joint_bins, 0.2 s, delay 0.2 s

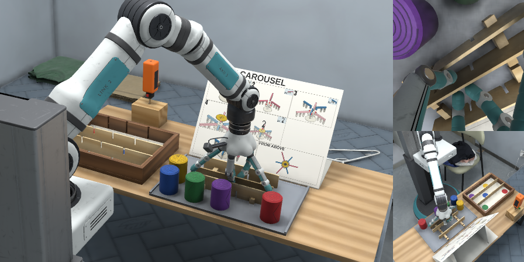R joints 30 40 94 0 46 -27, 561 -282 381, 0 0 -100, 100 -5 0, 19, tips 0 -17 147, 112 -36 129, 10 14 146, -10 14 147, -112 -37 129. Torso joints 600. Camera -841 -644 1257, 84 29 -46, 35 -93 6

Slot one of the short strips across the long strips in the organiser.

128 128 128 128 128 128 19 128 133 128 128 128 128 125 125 128 131 125 128 128 128 128 128
